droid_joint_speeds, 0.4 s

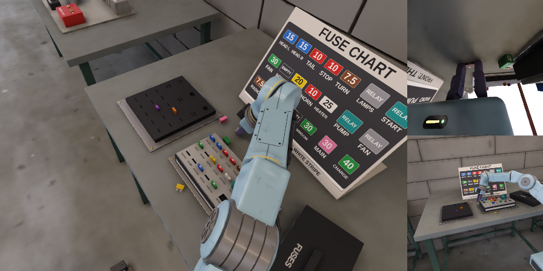R joints -21 52 22 45 -21 91 -98, 623 401 9, -10 40 -91, -97 -24 0, 18. Torso joints 313. Base. Camera 253 67 585, 37 51 -78, 82 -57 2

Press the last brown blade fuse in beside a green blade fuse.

[-0.04, -0.03, -0.03, -0.14, -0.10, 0.20, -0.06, 0.87, 0.000, 0.000, 0.000, 0.000]
